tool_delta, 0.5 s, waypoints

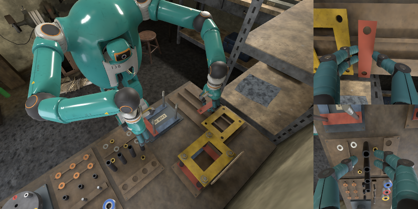R -98 565 268, 0 100 0, 61 0 -79, 33, tips 0 -26 145, 12 25 146, -12 25 147. L 237 653 471, 3 100 -4, -58 5 81, 25, tips 0 21 145, 12 -21 146, -12 -21 146. Base. Camera 705, -4 80 60, 100 5 0

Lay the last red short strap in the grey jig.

R500500500500500500501t500500500i500500500m500500500 L537510386499500481485t500485494i500513496m500511497
